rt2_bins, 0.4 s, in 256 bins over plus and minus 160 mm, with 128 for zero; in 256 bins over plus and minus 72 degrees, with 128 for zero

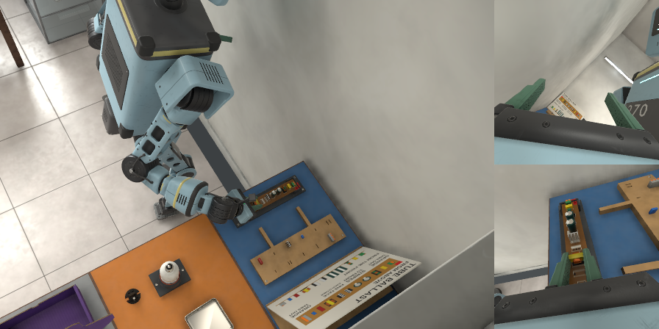R 183 -508 849, 77 13 -63, 16 -99 0, 24. L 253 94 1030, 45 -75 49, -83 -14 54, 110. Base. Camera -294 -1039 2464, 28 37 -88, 92 -38 13

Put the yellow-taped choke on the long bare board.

0 128 128 127 128 128 128 255 128 128 128 128 128 128 0 128 128 128
